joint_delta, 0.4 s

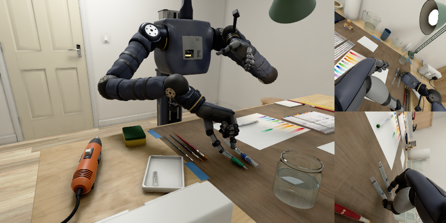R joints 34 45 -34 93 75 -50 -76, 621 -230 778, 61 -3 -79, 10 99 4, 13, tips 15 27 124, 15 66 126, 6 44 74, -10 40 66, -21 39 60. L joints 53 21 -53 143 24 -99 138, 427 -34 1009, 29 -86 -42, -87 -42 26, 96, tips 15 12 123, 21 -106 124, 4 -106 125, -13 -107 122, -28 -104 102. Torso joints 588. Camera 975 -616 1043, -83 46 -31, 48 88 0

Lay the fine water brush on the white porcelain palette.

R489493497488500514485499t500499500i500500500m500500500r500500500l500500500 L500500500499500500500500
